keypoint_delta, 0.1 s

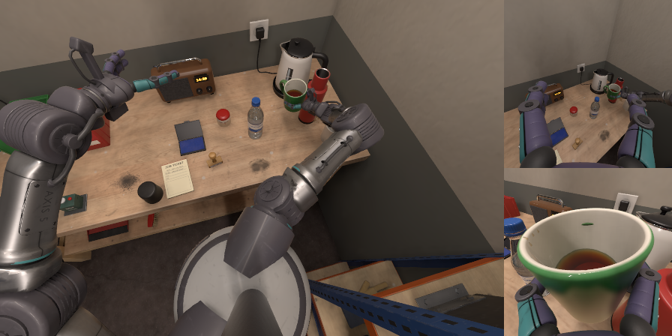R 153 600 560, -63 26 73, 72 -17 68, 70, tips 0 -40 95, 8 41 97, -8 41 97. L -171 247 292, 36 25 90, 93 0 -37, 83, tips 0 50 96, 8 -49 97, -8 -49 96. Camera 1647, 0 91 41, 100 0 0

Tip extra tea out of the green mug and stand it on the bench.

R470501525511494512492504491t500546487i500460493m500460493 L500500500t500500500i500500500m500501500
